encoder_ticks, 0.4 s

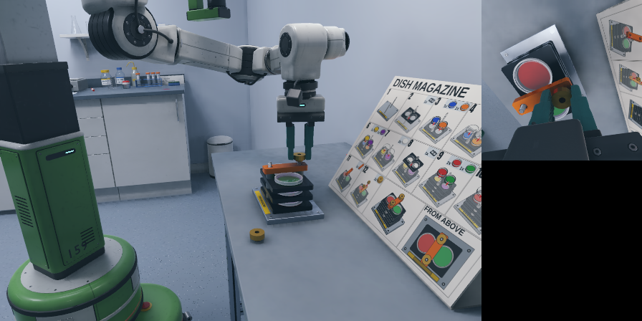R joints -78 76 87 117 -79 -99 -152, 681 125 119, 0 0 -100, 91 41 0, 26. Torso joints 404. Base. Camera 922 -525 333, -49 81 -31, 86 50 -4
1156,2916,3036,3381,1147,923,322,26,404,0,0,2048

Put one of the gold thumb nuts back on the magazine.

1156,2941,3061,3378,1135,957,672,16,403,0,0,2048
